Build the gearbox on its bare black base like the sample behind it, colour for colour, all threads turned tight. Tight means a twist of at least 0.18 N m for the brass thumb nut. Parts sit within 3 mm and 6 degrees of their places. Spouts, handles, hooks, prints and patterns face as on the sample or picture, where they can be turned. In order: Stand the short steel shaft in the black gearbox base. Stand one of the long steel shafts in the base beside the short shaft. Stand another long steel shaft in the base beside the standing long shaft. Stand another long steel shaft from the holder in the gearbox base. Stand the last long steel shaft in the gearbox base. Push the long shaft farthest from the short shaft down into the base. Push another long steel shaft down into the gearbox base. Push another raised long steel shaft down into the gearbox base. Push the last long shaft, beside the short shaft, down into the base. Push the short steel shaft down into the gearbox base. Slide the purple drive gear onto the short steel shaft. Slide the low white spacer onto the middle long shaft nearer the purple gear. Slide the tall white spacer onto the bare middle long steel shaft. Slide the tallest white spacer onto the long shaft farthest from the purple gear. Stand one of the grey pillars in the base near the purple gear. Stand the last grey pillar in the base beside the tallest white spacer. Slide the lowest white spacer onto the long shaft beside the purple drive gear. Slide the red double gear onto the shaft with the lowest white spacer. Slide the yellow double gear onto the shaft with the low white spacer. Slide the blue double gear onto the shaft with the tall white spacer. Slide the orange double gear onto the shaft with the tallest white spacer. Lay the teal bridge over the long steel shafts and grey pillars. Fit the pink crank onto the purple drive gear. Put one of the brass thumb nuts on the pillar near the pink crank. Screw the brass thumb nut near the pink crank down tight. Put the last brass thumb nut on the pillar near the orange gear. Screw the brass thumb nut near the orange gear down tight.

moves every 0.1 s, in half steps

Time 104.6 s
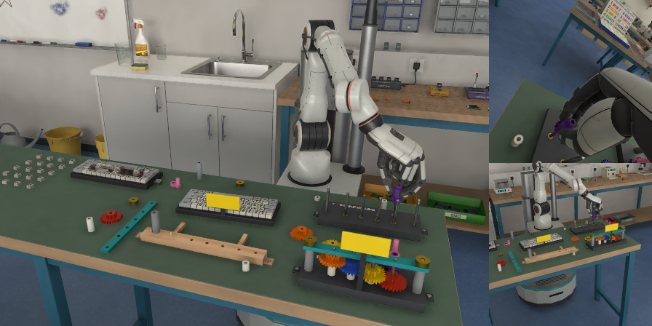C524 R605639511505600501589496454011t521549676i533581678m509582677r486561579l468559572e563552622

hold
hold
R499524503
R499550503
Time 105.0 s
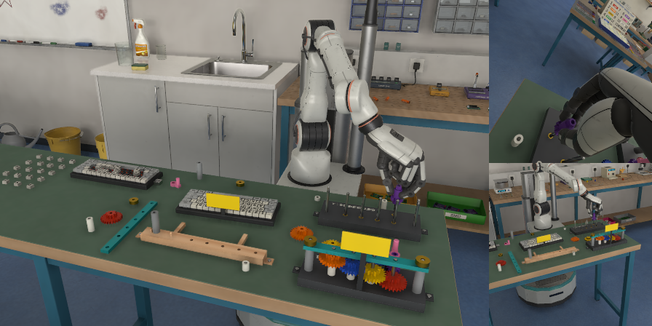C524 R605641511505600501589496454011t521549676i533581678m509582677r486561579l468559572e563552622

R500552504
R499536503
R497518504t501508498i499494498m500497499
Rt501506499m500498500
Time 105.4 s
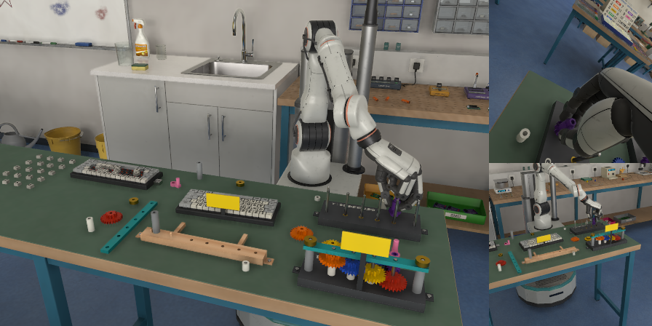C524 R605650512505600502589496454010t520549676i534581678m509581677r486561579l468559572e563552619

Rt501507498m500498499
Rm500498499
Rt501505499i499496499
Rt500501500i500499500m500499500
Rt500499500i500501500m500501500
Rt500499500i500501500
Rt500498500i500502500m500502500
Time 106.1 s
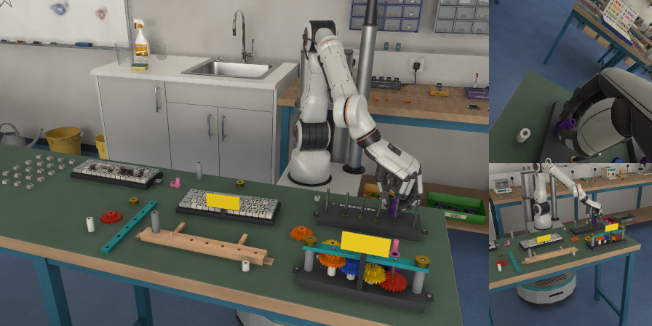C524 R605649512505600501589496454013t520548677i534582678m509583677r486561579l468559572e563552619

Rt500497500i500502500m500503500
Rt500495500i500507500m500507501r500499502l500499502
Rt501496500
Rt501498500r500497509l501497507
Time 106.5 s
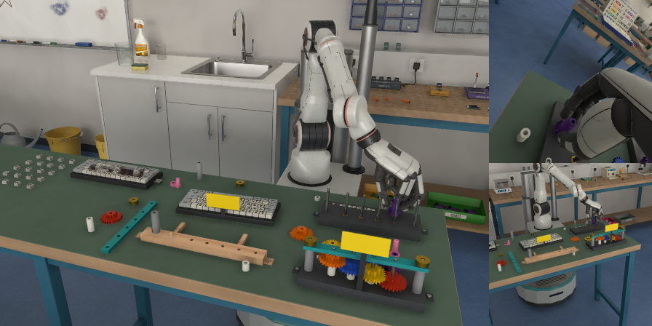C524 R605650512505600501589496454024t520543677i534588678m509589678r486560581l468558573e563552619

Rr500498506l501499504
R498496501l502498507
R498474501r500500503l501499506
R498448501500502500500l501499506
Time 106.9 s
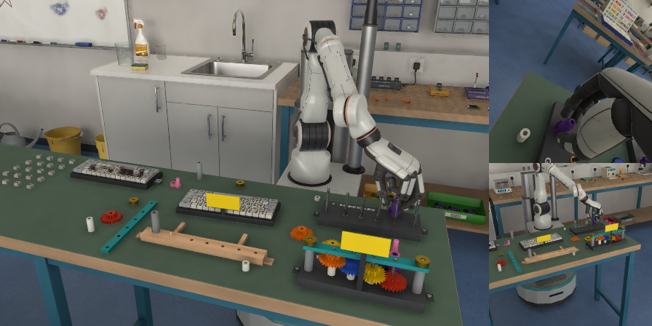C524 R605648512505600501589496454026t521543677i534589678m509590678r486558588l470555582e563552620

R487432497500512500500r500500503l501500503
R475428490498520501500r500500503
R463446485500528500500r500500503
R457470481500534500500r500500503
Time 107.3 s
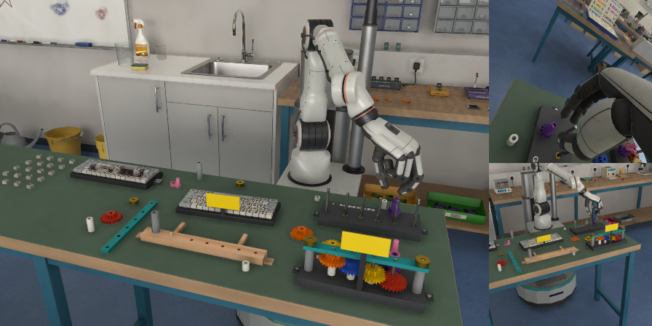C524 R601634510505600500582496442026t521543677i534589678m509590678r486558592l470555585e562552626

R454486478500536500500
R452492479498536501500
R452498479499536503500
R454500480499536503500
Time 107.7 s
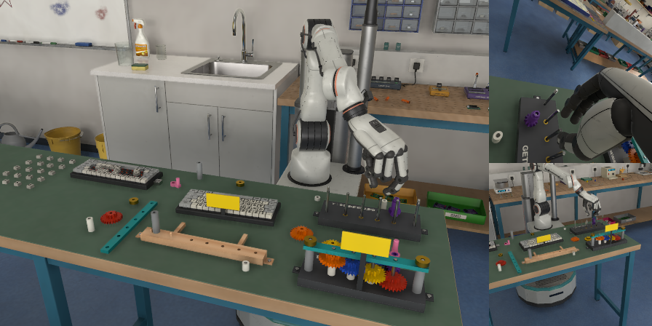C524 R591632505505600499563496422026t521543677i534589678m509590678r486558594l470555585e563552630

R456502479498536501500
R454504480498538501500
R454508480499538503500
R454508480499536503500
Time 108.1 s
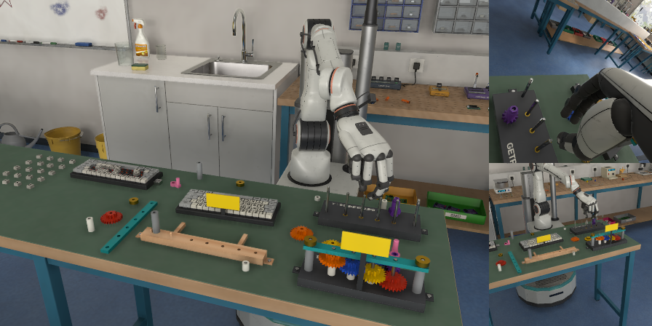C524 R581633500504600498538496408026t521543677i534589678m509590678r486558594l470555585e563552632

R454508478499536503500
R454510478499536503500
R454510480499538503500
R454510480499538503500
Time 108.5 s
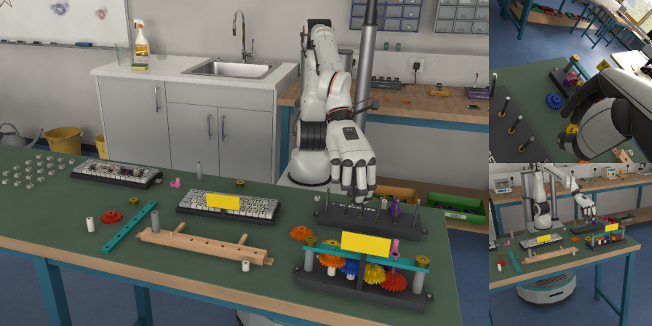C524 R571635495503600497511497401026t521543677i534589678m509590678r486558594l470555585e563552631

R454510478499536503500
R455510477499536503500
R456508479499536503500
R454508480499536503500
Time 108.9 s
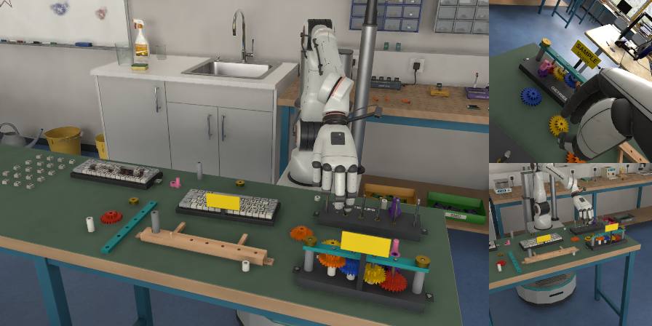C524 R561637490503600496484497401026t521543677i534589678m509590678r486558594l470555585e563552627

R454510478500536504500
R456510479500536504500
R456510479499536503500
R454508478499536503500
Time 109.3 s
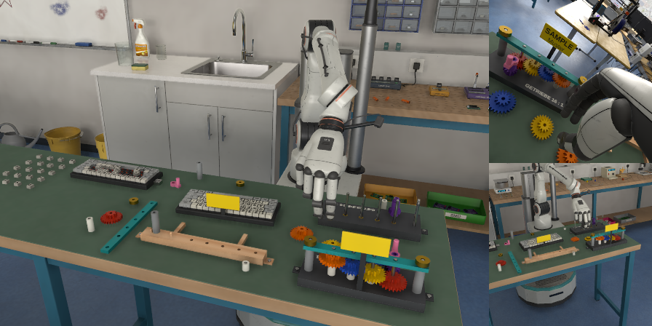C524 R552639485501600496457497410026t521543677i534589678m509590678r486558594l470555585e562552621

R454508478499538503500
R455510477502538504500
R456510479502536504500
R456510479501536502500
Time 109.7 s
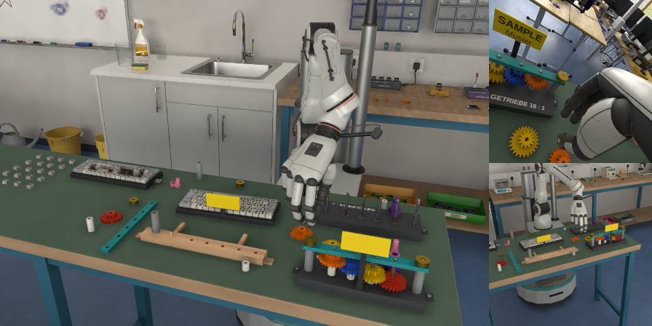C524 R541641480499600496434497425026t521543677i534589678m509590678r486558594l470555585e562553611

R456510479499536503500
R455510477501536502500
R455510477501536502500
R454510478501536502500
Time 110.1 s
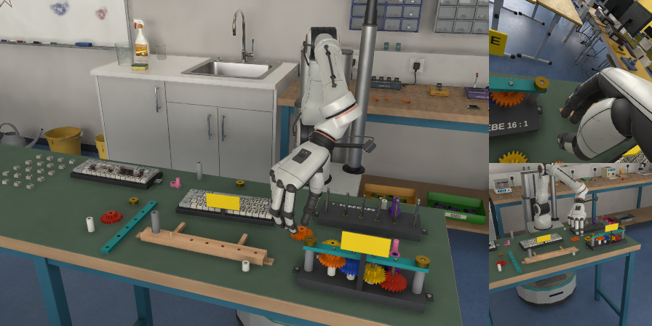C524 R533643475498600497418497443026t521543677i534589678m509590678r486558594l470555585e561555600

R454510480501536502500
R454510480501536502500
R456508479501536502500
R456508479501536502500
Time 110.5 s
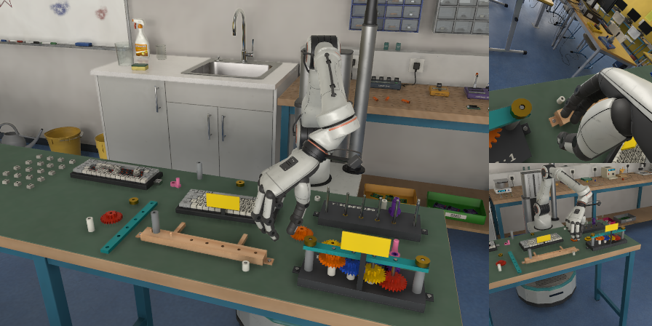C524 R522645470497600498404497472026t521543677i534589678m509590678r486558594l470555585e560560587

R456508479501536502500
R454508480501536502500
R454508478501536502500
R455510477500536500500
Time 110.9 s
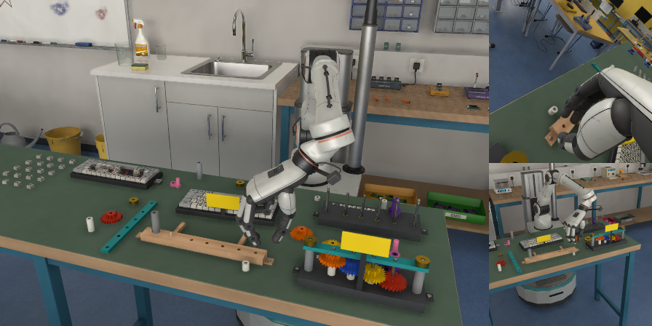C524 R512647465496600500400496499026t521543677i534589678m509590678r486558594l470555585e557569573

R455514477500536500500
R457518481503534501500
R466528486503528501500
R475532490500520500500
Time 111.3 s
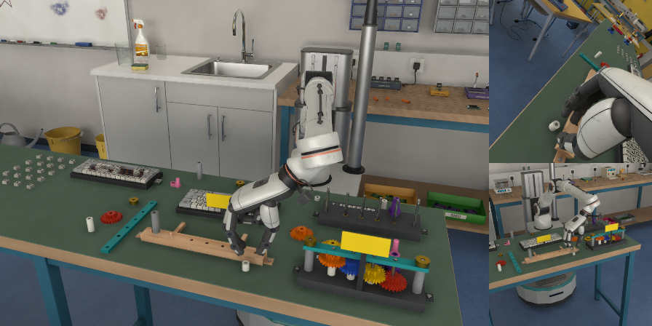C524 R503652460496600502403496525026t521543677i534589678m509590678r486558594l470555585e553582559

R487520495
hold
R499496503
hold
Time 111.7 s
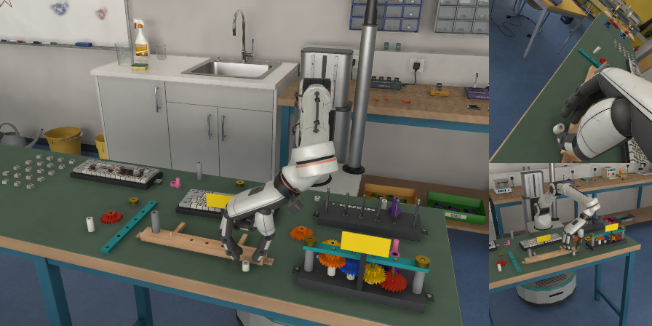C524 R501655460496600502404496529026t521543677i534589678m509590678r486558594l470555585e552585557

R498502501
R500512500
R499524498
R499528498
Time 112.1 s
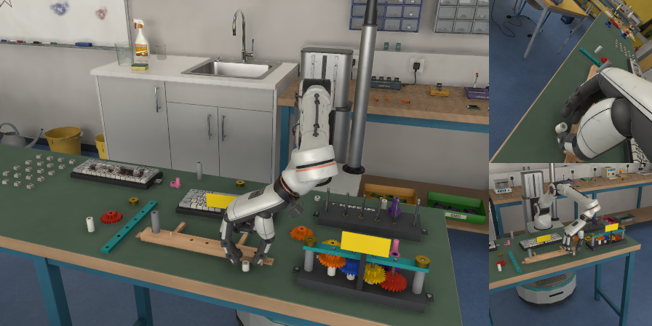C524 R501658459496600502404496528026t521543677i534589678m509590678r486558594l470555585e552586556

R500522500498502501500
R501512502
R499502503500500500500
Rt501500500
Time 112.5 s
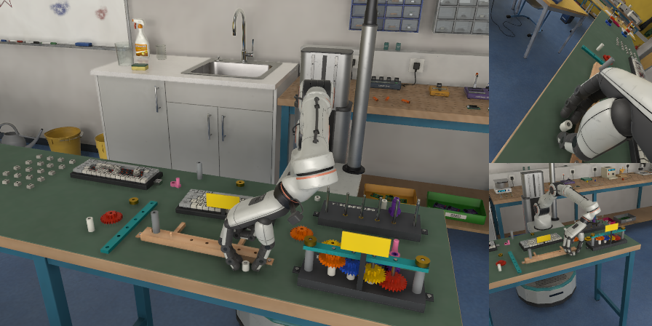C524 R501661459496600501404496529025t521543676i534589678m509590678r486558594l470555585e552586556

hold
Rt501502500i500497500m500497500
R501502502t501504500i500495500m500494500
Ri500495500
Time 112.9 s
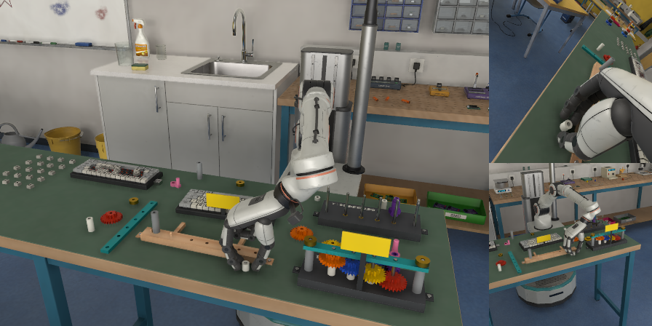C524 R501661459496600501404496529020t521544677i534586678m509586678r486558594l470555585e552586556

Rt501505500i500495500m500494500
Rt501505500i500495500m500494500
Rt501506500i500495500m500494500
R497504504t500507500i500495500m500494500
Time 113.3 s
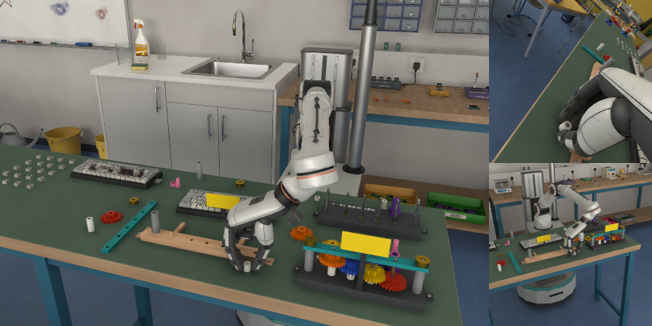C524 R502660459496600501404496529011t521547677i534580678m509578678r486558594l470555585e552586556

Rt500507500i500495500m500494500
Rt500504499i499499500m500499499
Rt501509497i499498499m500498498r500500499l500500499
Rt501513496i499496498m500497497r500500496l500500497
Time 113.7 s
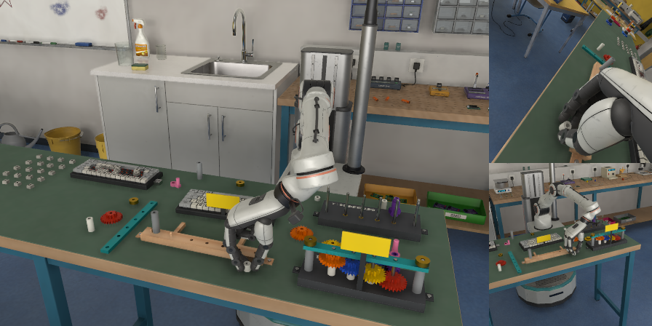C524 R502661459496600501404496529008t521549677i534578678m509576678r486558593l470555584e552586556

R498500505t502515496i499494498m500495498l501500496
R504480507501496502500m500495498r500500496l501501496
R512456510501488502500i498494498m500494498r500500496l501501496
R531440518500478500500i498493497r500500496
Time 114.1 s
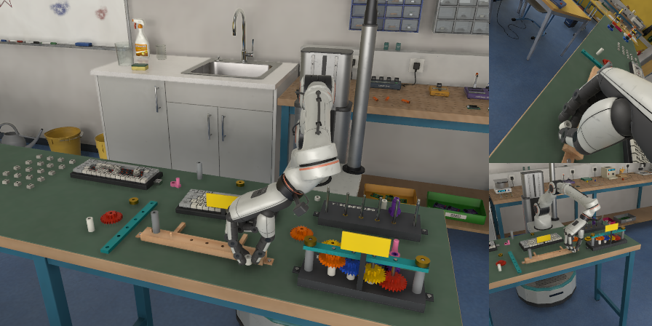C524 R502656460496600501403496525006t521550677i534579678m509577678r486557588l470556579e553583558

R546446526500470500500r500501496l500501497
R550456529500464500500m499494497r500501496l500501497
R550466529500462500500
R552472528500464500500r499501496l500501497
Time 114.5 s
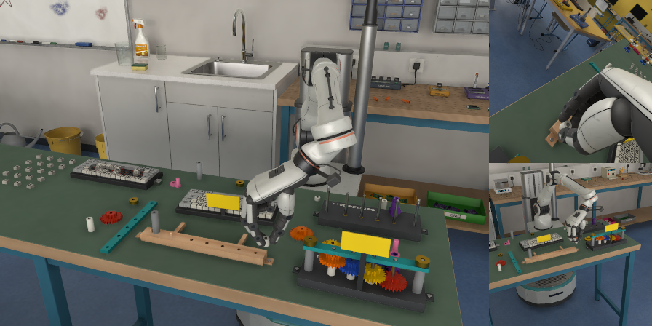C524 R514646466495600500400495496006t521550677i534578678m509576678r486558583l470558575e558569573

R553476530500464500500
R553480530500464500500
R550480529499464498500r500502498l500501499
R550480529499464498500
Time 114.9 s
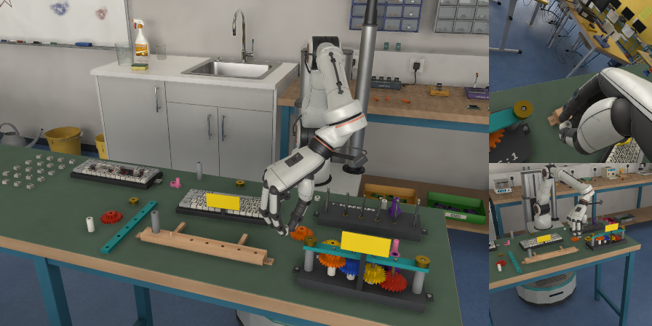C524 R526642471495600499405495468006t521550677i534578678m509576678r486560580l469559573e561560588

R550480529499464498500
R550482529499464498500
R550482529499462498500
R551480531500462500500
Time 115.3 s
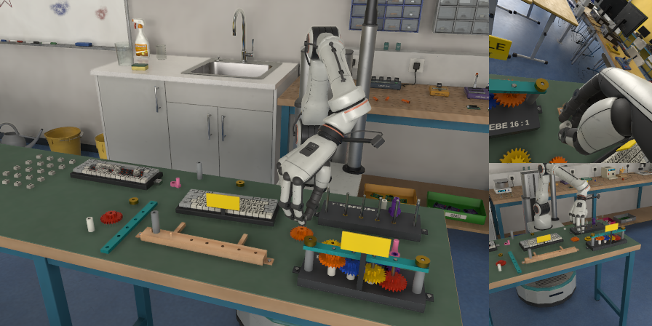C524 R537638477496600497418495443006t521550677i534578678m509576678r486560580l469559573e563555602

R550480529502464499500
R552482528501464497500
R549482527499464498500
R549480527499464498500
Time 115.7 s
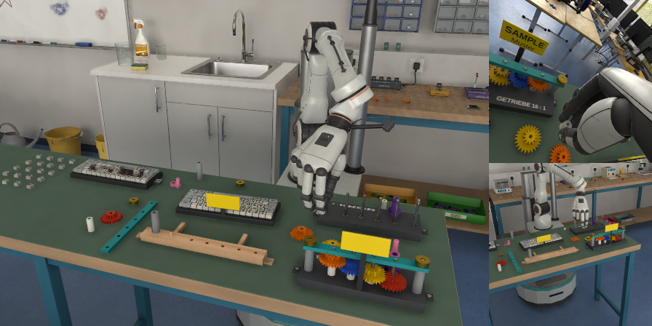C524 R549635483496600497437495422006t521550677i534578678m509576678r486560580l469559573e563552615

R552480528501464497500
R552482528501464497500
R550482529501462497500
R550480529501462497500
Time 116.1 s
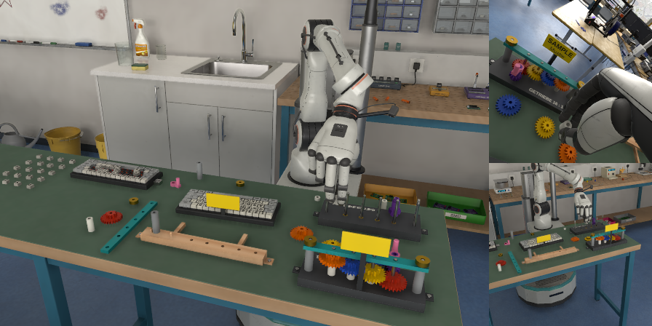C524 R560631489497600496462496408006t521550677i534578678m509576678r486560579l469559573e562552625

R550480529501464497500
R551482526499464498500
R551482526501462497500
R551480526501462497500
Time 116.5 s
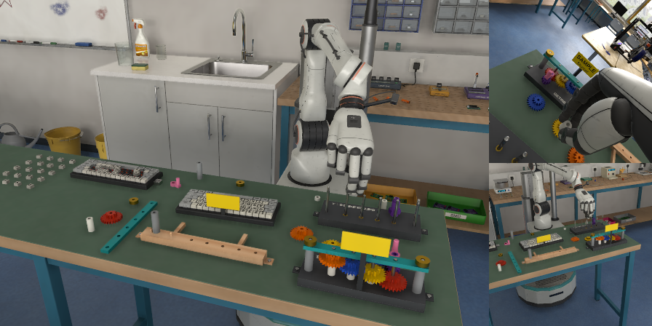C524 R572627494498600496489496401006t521550677i534578678m509576678r486560579l469559573e562552633

R549482527501464497500
R549484527501464497500
R551482526501464497500
R551486526503464496500
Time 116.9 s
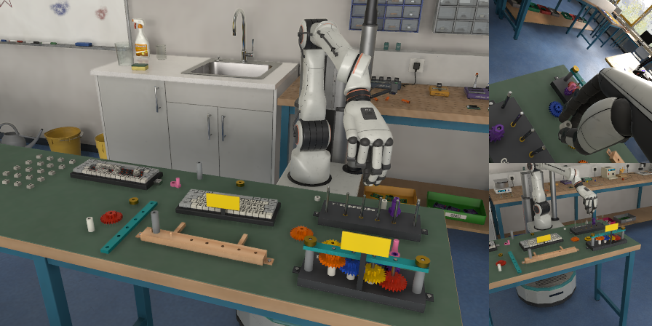C524 R583623500499600496516496401006t521550677i534578678m509576678r486560579l469559573e561553638

R551490526503464496500
R542504522501470497500
R530516516501476497500
R515514508
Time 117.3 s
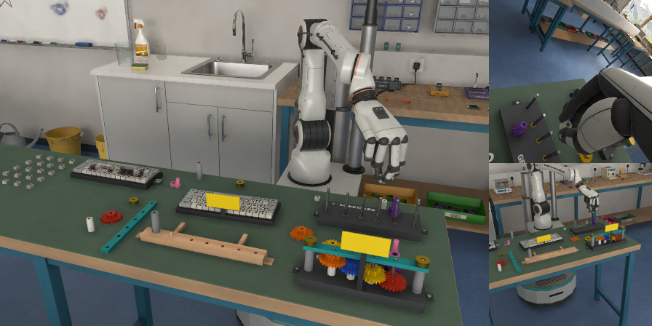C524 R592625504500600496536496407006t521550677i534578678m509576678r486560579l469559573e561553639

R504506503
hold
hold
R498524501502498499500
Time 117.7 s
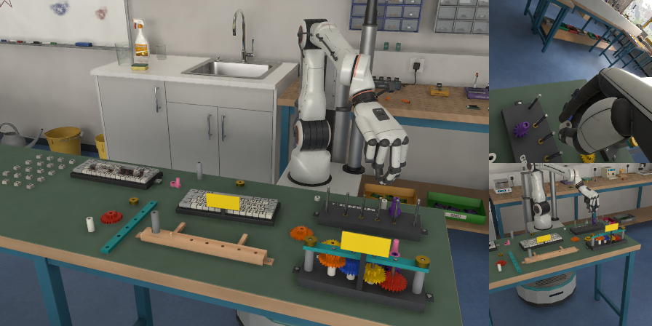C524 R592626504501600496536496407006t521550677i534578678m509576678r486560579l469559573e561553639

R498546501
R499548498
R499532498
R498518501
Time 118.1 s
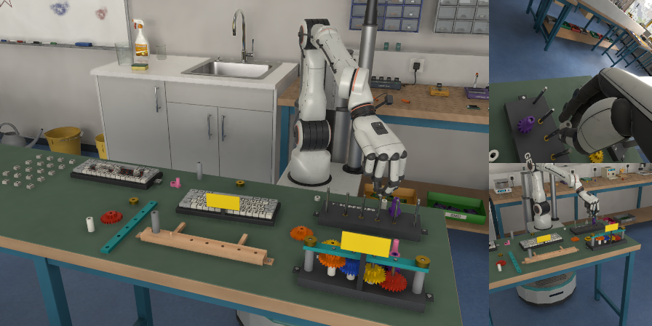C524 R592635504501600497537497407006t521550677i534578678m509576678r486560579l469559573e561553636

hold
hold
hold
R501506502
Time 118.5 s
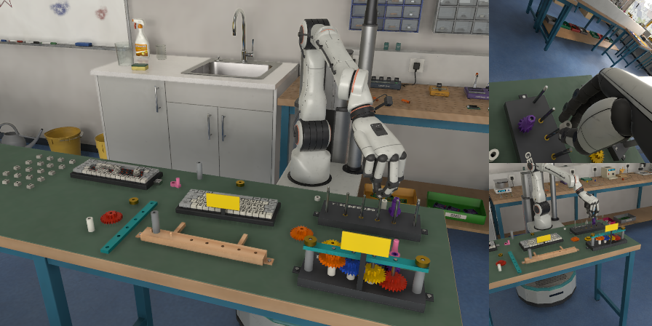C524 R592635504501600497537497407006t521550677i534578678m509576678r486560579l469559573e561553636

R501514502498502501500
hold
hold
hold
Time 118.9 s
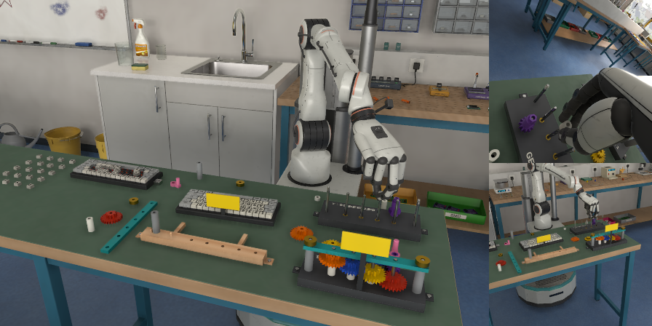C524 R592637504501600496536496407006t521550677i534578678m509576678r486560579l469559573e561553637

R497504504
R496506506
hold
hold
hold
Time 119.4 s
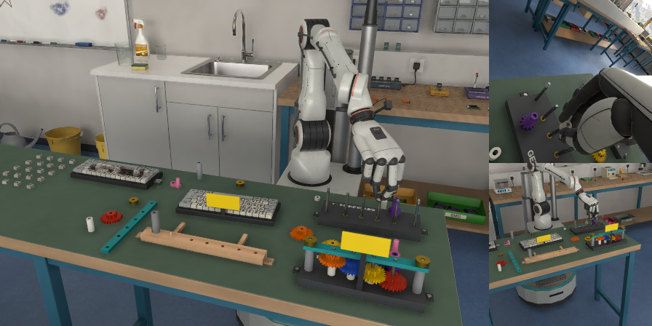C524 R592638505501600496536496407006t521550677i534578678m509576678r486560579l469559573e561553637

R498524501
R498550501
R498562501
R500556500
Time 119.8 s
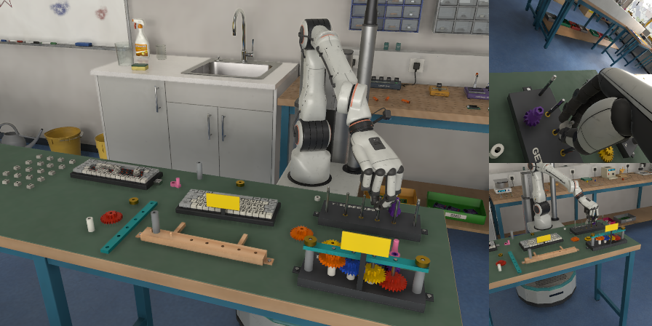C524 R592647505501600497536497407006t521550677i534578678m509576678r486560579l469559573e561552634

R498546501
R498534501
R498516501
hold
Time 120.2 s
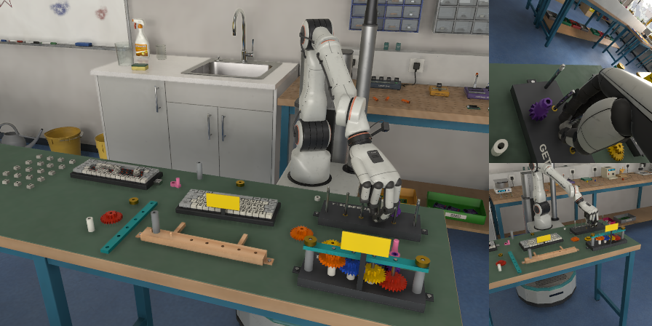C524 R592654505501600497536496407006t521550677i534578678m509576678r486560579l469559573e562552631

hold
Rt501506498i499497499m500497498
Rt501500500i500499500m500499500
Rt500499500i500501500m500501500
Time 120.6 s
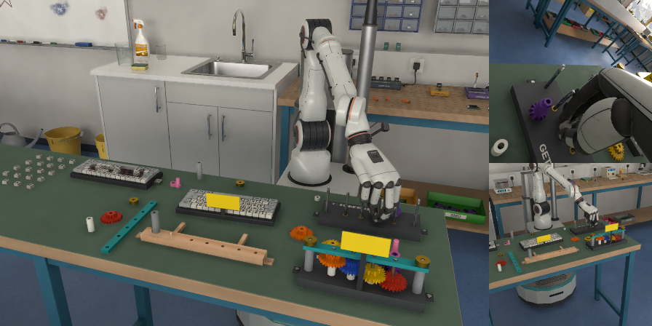C524 R592654505501600496536496407007t521549677i534579678m509577678r486560579l469559573e562552632

Rt500498500i500502500m500502500
Rt500498500i500502500m500502500
Rt500497500i500503500m500503500
Rt500491500i500508500m500511500r500500504l501498503
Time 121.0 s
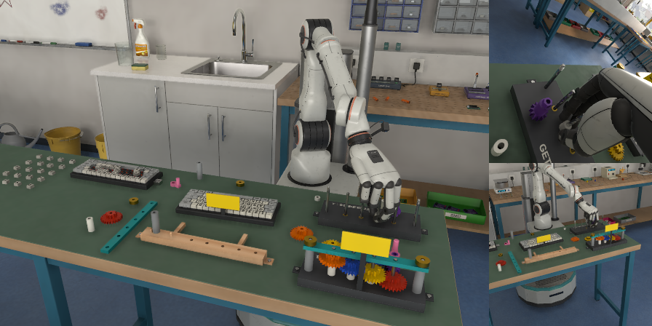C524 R592654505501600496536496407012t521548677i534582678m509580678r486560580l469559573e562552632

Rt501490500i500508500m500511500r500498505l501497505
Rt501490500r500496506l501497508
Rm500502500r500498507
R499488503r500499506l500500504
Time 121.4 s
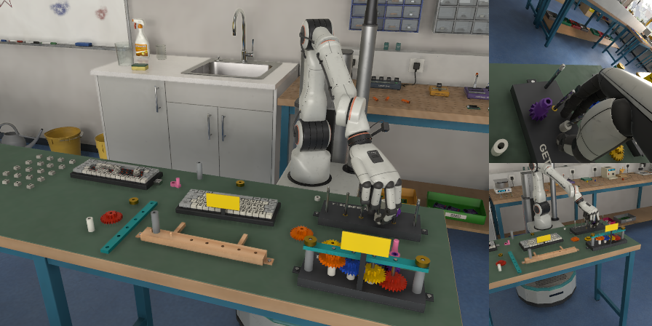C524 R592654505501600497536496407030t521539676i534589678m509590678r486557588l469556581e562552631

R499466503r500501505l501500503
R501438506500498500500t500503500r500500503
R504418512500496500500t500505500r500500503l501500502
R512422528500488500500t500505500
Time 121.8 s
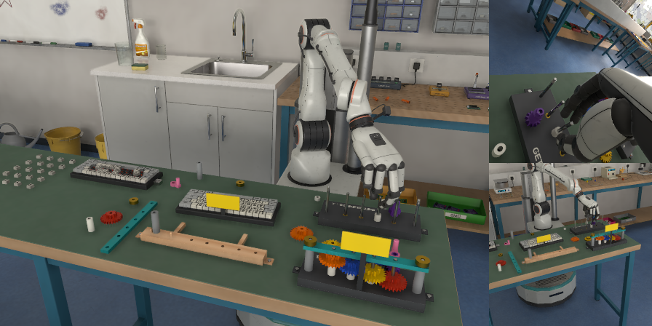C524 R593640507501600496539496408027t522541676i534589678m509590678r486557593l470556584e561553637

R523444551500478500500l500500501
R532480569502470499500
R535520574502466499500
R533548571502466499500
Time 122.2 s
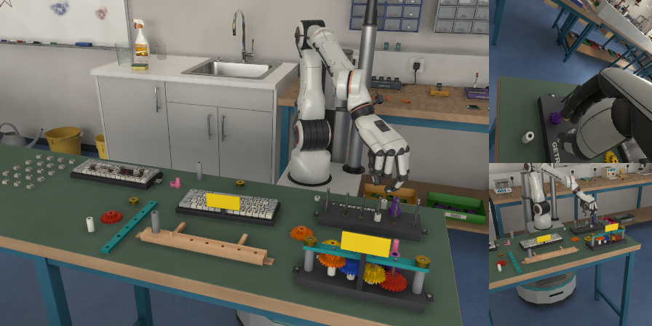C524 R599639521501600496558496419026t522543677i534589678m509590678r486557594l470556585e559555647

R528558562504472498500
R520556546504480498500
R512550525501488497500
R506536513
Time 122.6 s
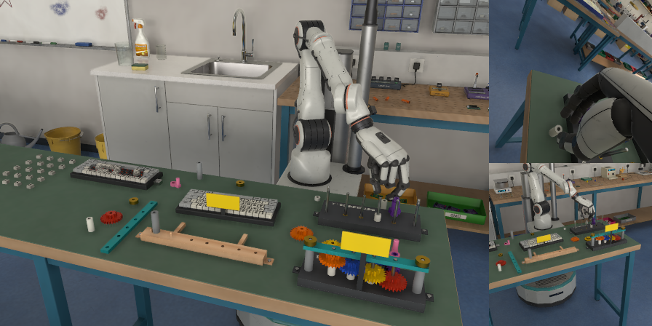C524 R603651529502600497568496427026t522543677i534589678m509590678r486557594l470556585e558555649

R501518506502498499500
hold
hold
R497516499
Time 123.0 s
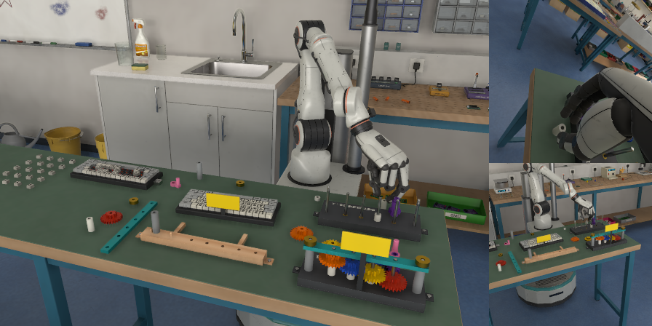C524 R604652530503600497569496427026t522543677i534589678m509590678r486557594l470556585e559555649

R497532499
R498534501502500499500
R499526503
R498512501
